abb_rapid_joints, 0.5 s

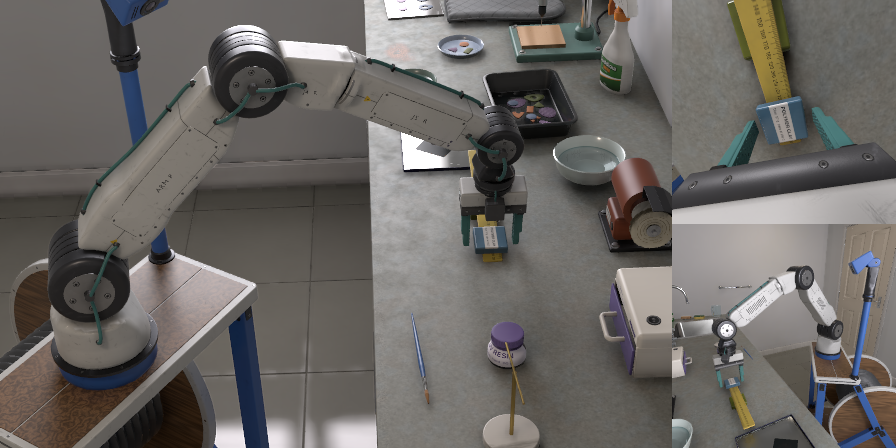R joints -44 37 83 8 59 98, 712 471 24, -6 10 -99, 84 54 0, 76. Camera 1409 -983 1209, -47 66 -58, 84 55 -5
MoveAbsJ [-44.3,37.3,83.0,7.7,58.5,97.8], vmax, fine, tool0;
g_MoveTo 75.7;

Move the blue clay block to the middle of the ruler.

g_MoveTo 52.7;
